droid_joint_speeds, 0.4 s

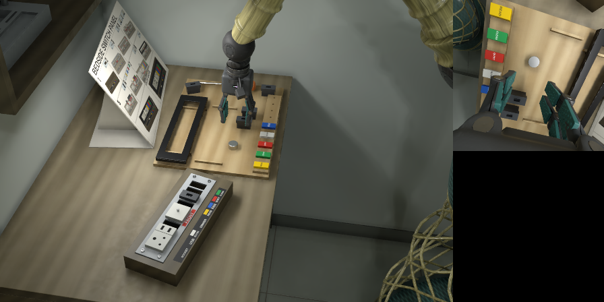R joints 144 12 -34 118 26 -27 65, 547 -554 876, 1 0 -100, 84 -54 1, 58. Torso joints 583. Base. Camera 1052 649 1868, -28 -70 -65, -93 36 0

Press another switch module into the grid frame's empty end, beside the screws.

[0.05, 0.19, -0.14, 0.02, -0.11, 0.05, -0.20, 0.48, 0.000, 0.000, 0.000, 0.000]
